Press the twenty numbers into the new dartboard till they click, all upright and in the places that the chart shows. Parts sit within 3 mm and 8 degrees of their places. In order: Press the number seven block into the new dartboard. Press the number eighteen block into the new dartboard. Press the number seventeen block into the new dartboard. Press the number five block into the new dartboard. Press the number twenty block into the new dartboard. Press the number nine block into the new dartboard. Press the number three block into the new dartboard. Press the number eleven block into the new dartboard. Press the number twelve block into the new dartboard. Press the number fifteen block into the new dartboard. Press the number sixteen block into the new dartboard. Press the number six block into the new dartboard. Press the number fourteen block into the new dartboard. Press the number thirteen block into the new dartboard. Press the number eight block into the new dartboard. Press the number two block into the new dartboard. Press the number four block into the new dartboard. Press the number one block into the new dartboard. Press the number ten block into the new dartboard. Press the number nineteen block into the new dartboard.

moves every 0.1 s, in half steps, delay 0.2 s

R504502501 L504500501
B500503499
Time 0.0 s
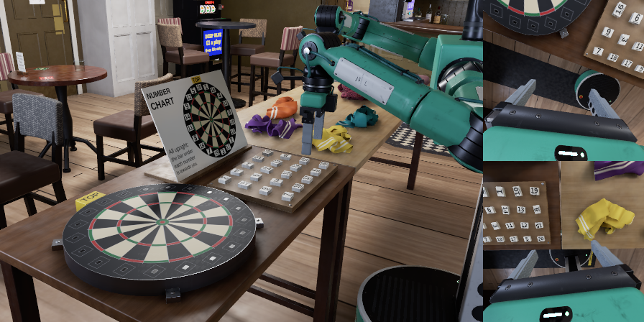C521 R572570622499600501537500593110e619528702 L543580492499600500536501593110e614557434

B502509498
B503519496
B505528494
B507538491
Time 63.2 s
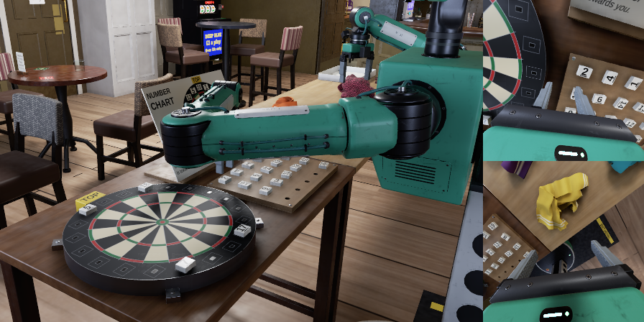C521 R604571646500600500586500550110e693552643 L498617546499600499545501589046e480563452

L600502552502498498500
L600502554e518510590
L600502554500498500500e524506596
L600500554e528508594
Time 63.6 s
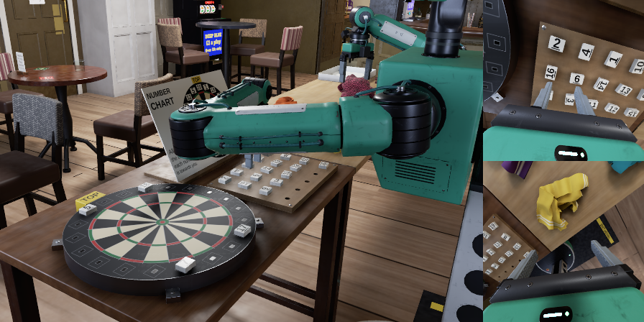C521 R604571646500600500586500550110e693552643 L516617556500600500544500590046e483565469

L600500554500498500500e534510596
L600500554
L600500552502498500500
L600502552
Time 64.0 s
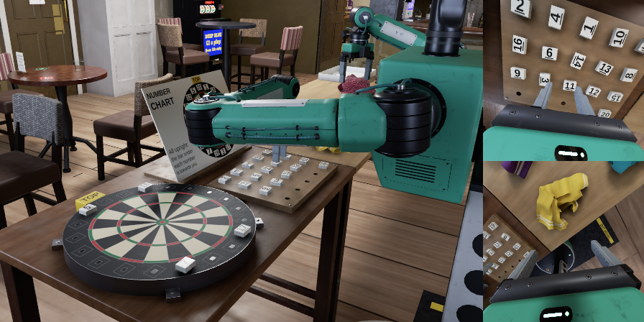C521 R604571646500600500586500550110e693552643 L537617568499600499543501590046e489565489

L600502552502498498500
L598502552
L596506552500498500500e562506580
L584514544e558506568
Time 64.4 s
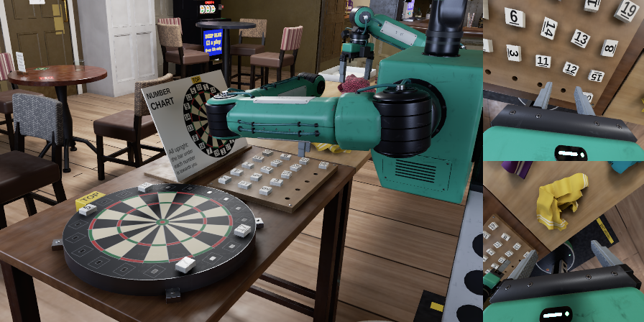C521 R604571646500600500586500550110e693552643 L557617579500600500541500591046e500567507

L568522534502498500500
L544526522
L520528508
L504524498
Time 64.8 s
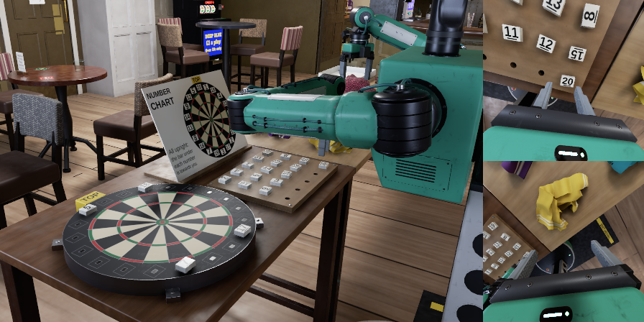C521 R604571646500600500586500550110e693552643 L572622588500600500540500592046e511568519

L500514496
L500504498
L500502498
hold
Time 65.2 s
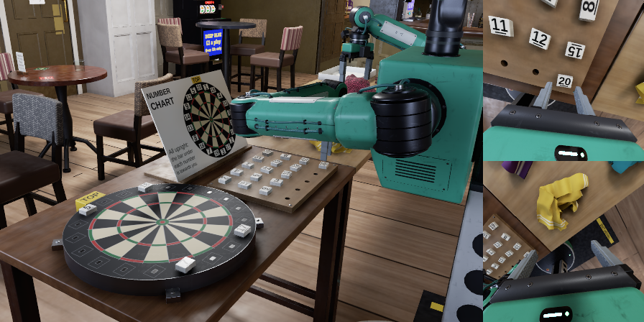C521 R604571646500600500586500550110e693552643 L572625588500600500540500592046e511570519

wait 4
L500500496
hold
hold
hold
L500518498
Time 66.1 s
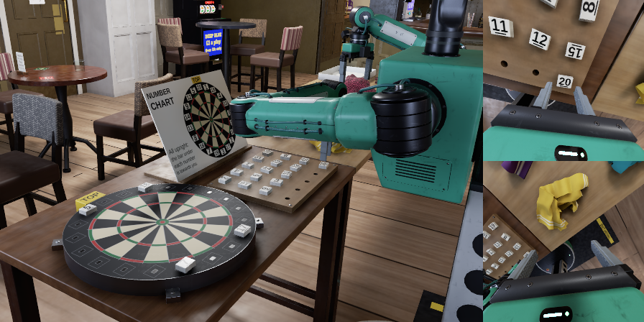C521 R604571646500600500586500550110e693552643 L571625588500600500540500592046e511570519

L498532500
L498534500
L500526498
L500518498
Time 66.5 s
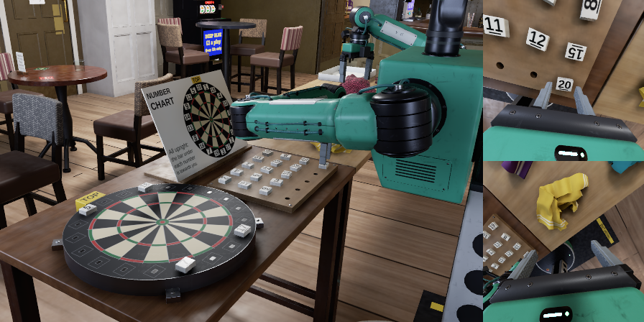C521 R604571646500600500586500550110e693552643 L571629588500600500540500592046e511573518

L500510498
hold
L502502498
L502502498500498500460
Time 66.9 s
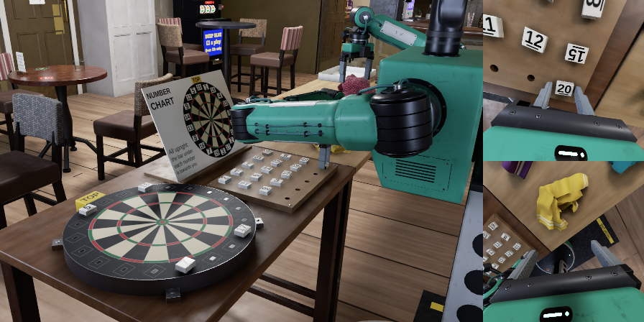C521 R604571646500600500586500550110e693552643 L571632588500600500540500592046e511574518

L502502496500498500460
L502500496500500500460
L500500496500500500490
L500486498500500500490
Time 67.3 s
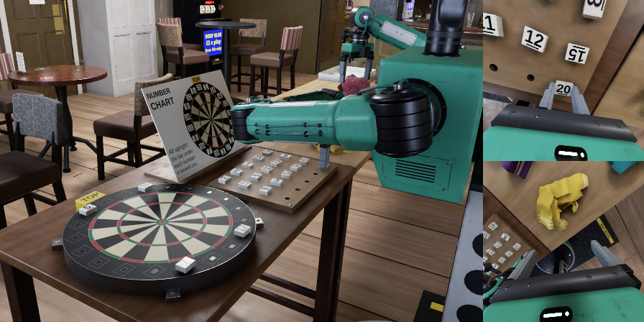C521 R604571646500600500586500550110e693552643 L571632588500600500540500592033e512574518

L500460498500500500490
L490442492e486468494
L466438478
L440448464500502500500
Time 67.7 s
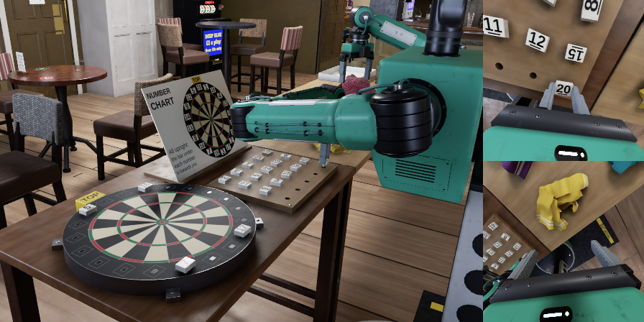C521 R604571646500600500586500550110e693552643 L570625588500600500540500592033e510570518

L416464454
L402480448500502500500
L398492446
L398498446500502500500
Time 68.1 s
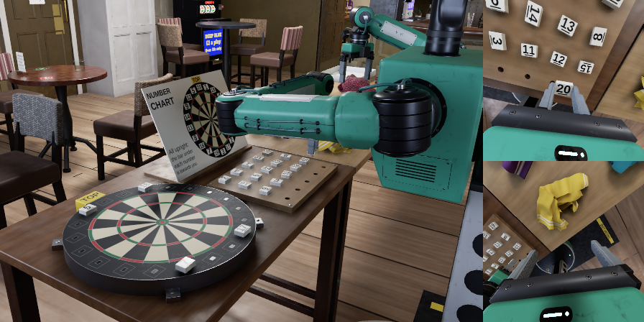C521 R604571646500600500586500550110e693552643 L551616578500600500541500591033e499566506

L398500446e452494414
L398502446498502500500
L398502444
L398502444500502500500
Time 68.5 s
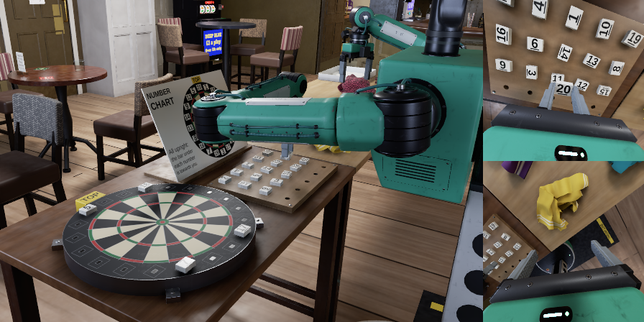C521 R604571646500600500586500550110e693552642 L533616569500600500542500591033e488564487

L398500446500502502500
L398500446500502502500
L398500446
L398502444500502500500e488494432
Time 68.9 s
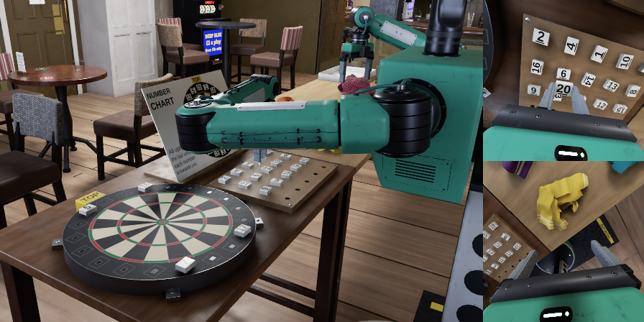C521 R604571646500600500586500550110e693552642 L511616558500600500543500590033e483564469

L398502446
L398500446500502500500
L398500446
L398500446500504502500
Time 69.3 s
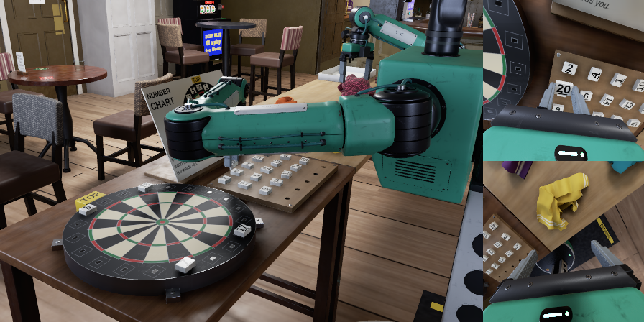C521 R604571646500600500586500550110e693552642 L490616547501600500545499589033e480563453

L398502446
L400502446e500494472
L400502444498502500500
L398500444
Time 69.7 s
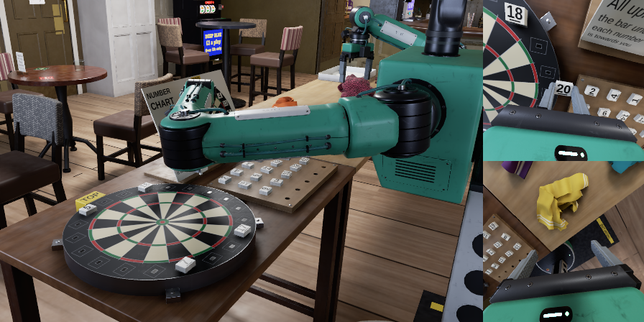C521 R604571646500600500586500550110e693552642 L466616534500600500546500589033e480562442

L398500446500502500500
L398502446
L398502446500502502500
L398502444500502502500e498500516
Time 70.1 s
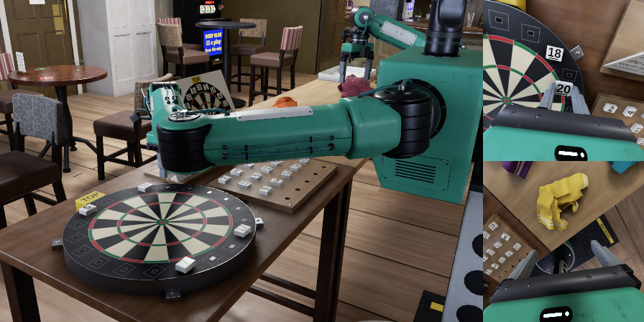C521 R604571646500600500586500550110e693552642 L447616525501600500548500588033e481561436

L400500446500502502500e498494522
L404502448500502502500
L410506452
L426512462500502502500
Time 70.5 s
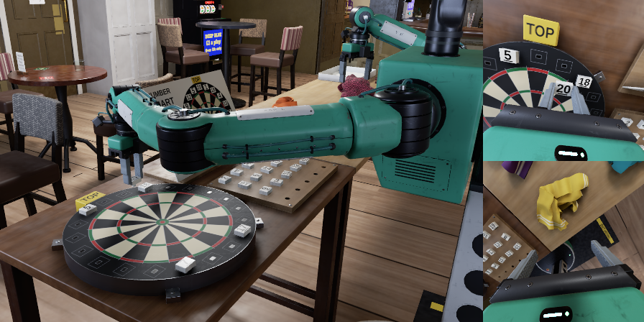C521 R604571646500600500586500550110e693552642 L426616513500600500549500587033e481560436

L446520470
L468524482
L488524490
L500518498
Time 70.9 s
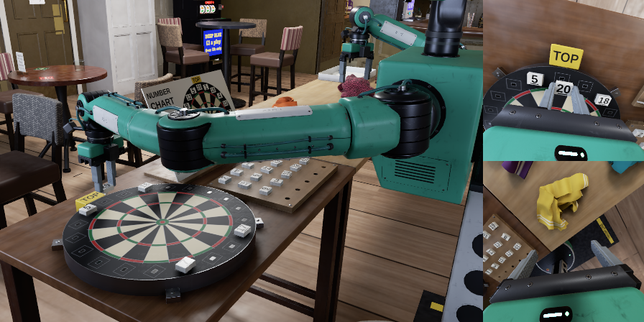C521 R604571646500600500586500550110e693552642 L413620507500600500550500587033e480561439

L504510498
hold
hold
hold
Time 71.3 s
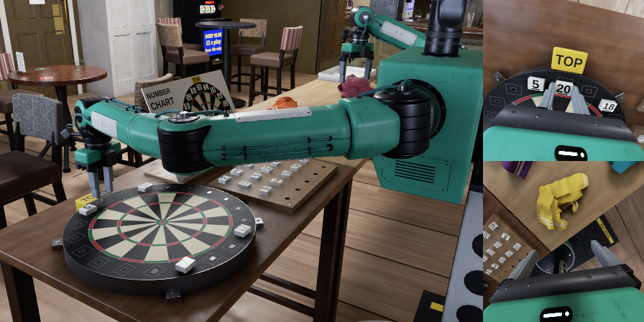C521 R604571646500600500586500550110e693552642 L413622507500600500550500587033e481562439

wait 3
L502502500
L502508502
L504512502
L504512500
L504512498
L504512498
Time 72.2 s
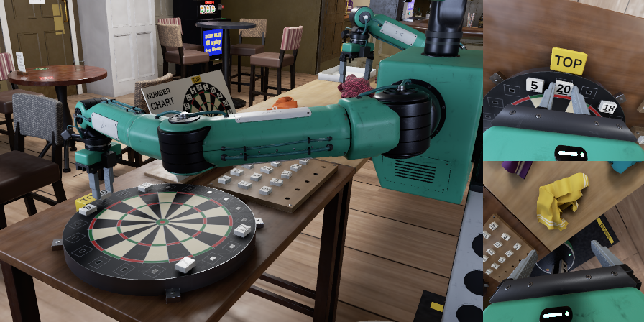C521 R604571646500600500586500550110e693552642 L413624507500600500550500587033e481563440

L502516498
L502516498
L502512498
L502516498
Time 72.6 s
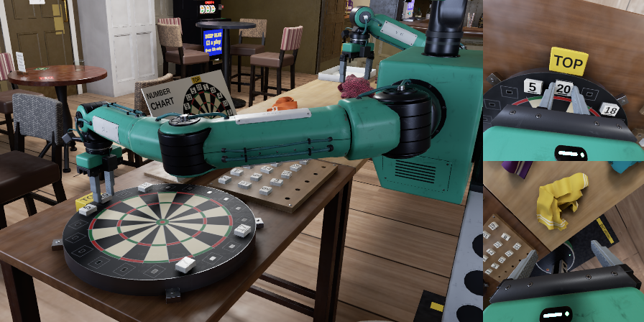C521 R604571646500600500586500550110e693552642 L413626507500600500550500587033e481564440

L502520498
L502524498500502498500
L502530498
L500502498500500500500
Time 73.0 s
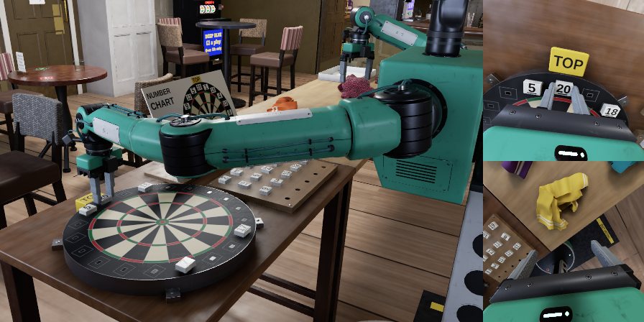C521 R605571646499600500586501550110e693552642 L413626507499600500550500587033e481565441

L502502498
hold
hold
hold
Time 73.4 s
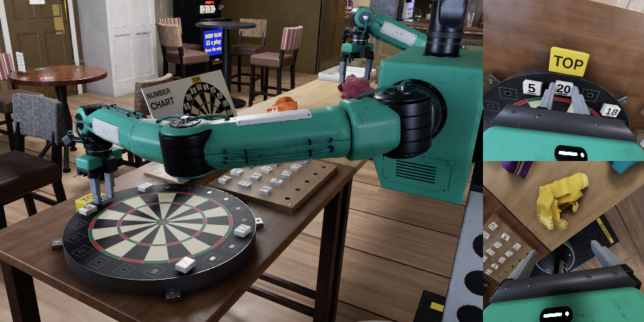C521 R604571646500600500586500550110e693552643 L413626507500600500550500587033e481565440

hold
L502498500
L502496500
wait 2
L504500498
R502502498
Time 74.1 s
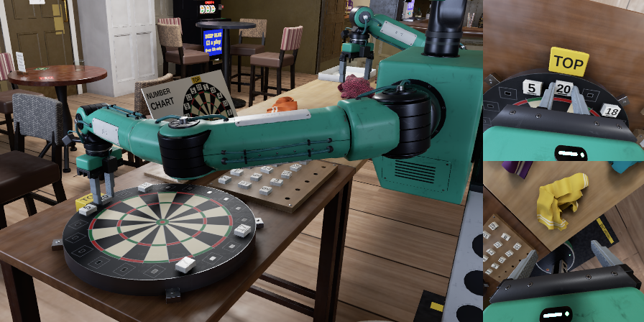C521 R604571646500600500586500550110e693552642 L413626507500600500550500587033e481565440

hold
hold
L504500498500500500513
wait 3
L502492498
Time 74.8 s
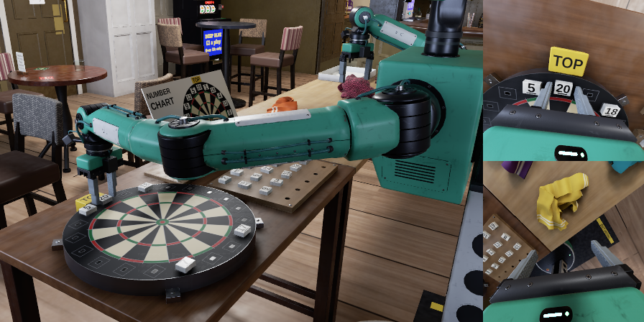C521 R604571646500600500586500550110e693552642 L413626507500600500550500587046e481565440

L502470498
L512454502
L538458508
L570474514
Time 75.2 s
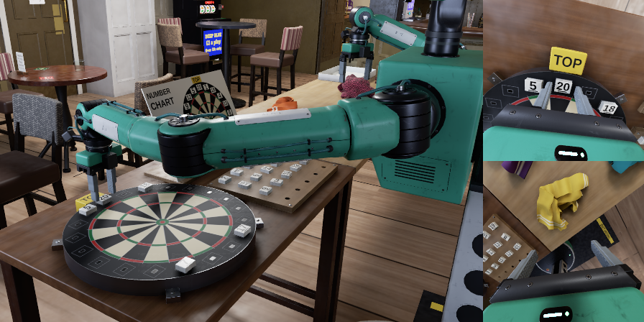C521 R604571646500600500586500550110e693552642 L413621508500600500550500587046e481563439

L596486520
L610492526e502502486
L616498530500498498500
R502500498 L616500528
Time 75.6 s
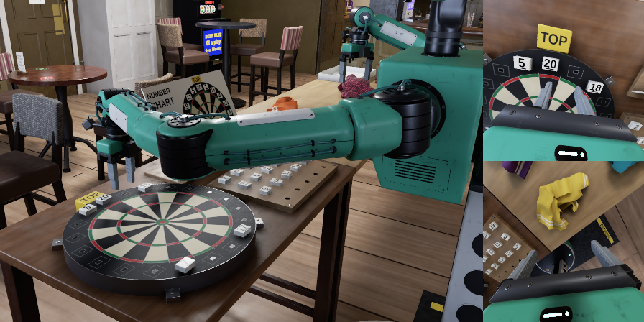C521 R604571646500600500586500550110e693552642 L431617512499600500550500587046e482562431

L618502528
L618502528
L618502528500498498500
L618502530e496508526
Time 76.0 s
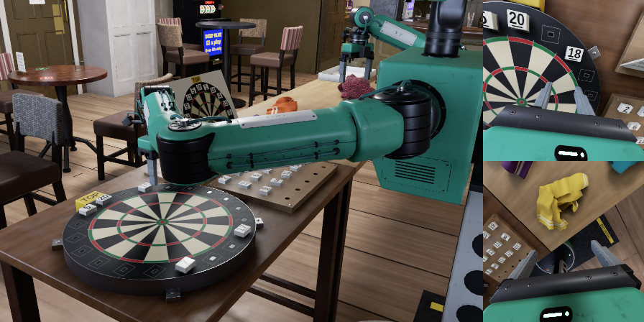C521 R604571646500600500586500550110e693552642 L455617519499600500549500587046e482563428

L618502530e496508530
L618502530e494506540
L618502528
L616502528500498500500
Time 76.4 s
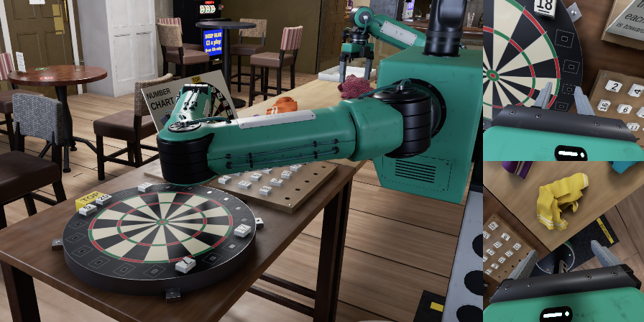C521 R604571646500600500586500550110e693552642 L479617525500600500548500588046e482563432

L616500528
L616502528502498498500
L614506528
L604514526
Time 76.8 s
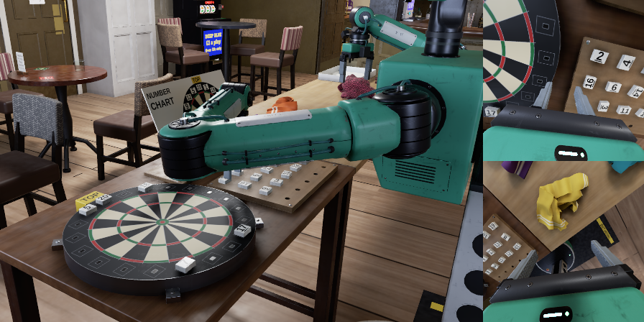C521 R604571646500600500586500550110e693552643 L502617532499600500547500588046e481565441

L584524520
L558530512
L528530504500498500500e504516522
L510526498
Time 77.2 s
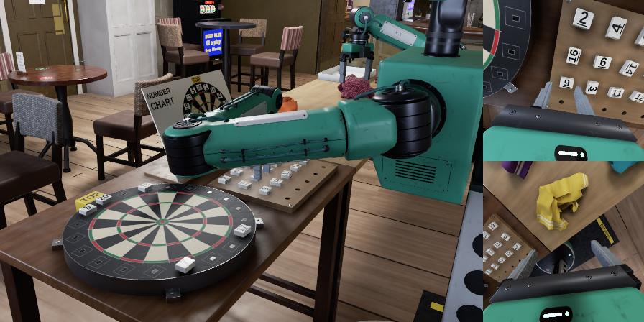C521 R604571646500600500586500550110e693552643 L520621537500600500547500588046e481570452

L500516496
L500508496
L500502498
hold
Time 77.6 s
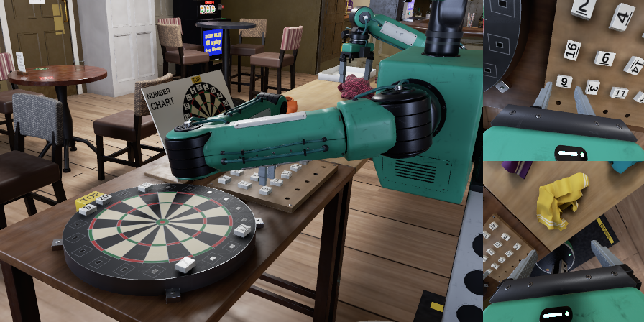C521 R604571646500600500586500550110e693552642 L521624537500600500546500589046e481571453

hold
L500518500
L498536500
L500538500
L500528498
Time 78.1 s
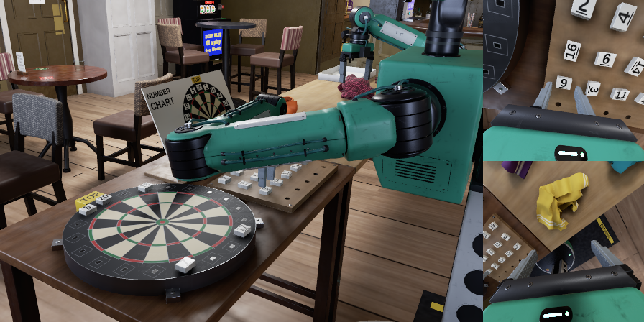C521 R604571646500600500586500550110e693552642 L520628537500600500546500589046e482573453

L502516498
L502510496
L502506496
hold
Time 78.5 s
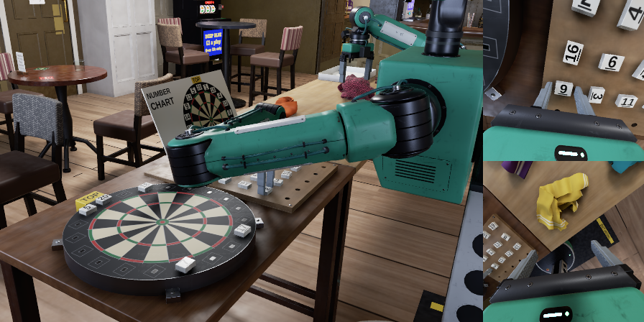C521 R604571646500600500586500550110e693552642 L520632537500600500546500589046e482575453

hold
L502500498500500498460
L502500498500500498460
L500502498502500500462
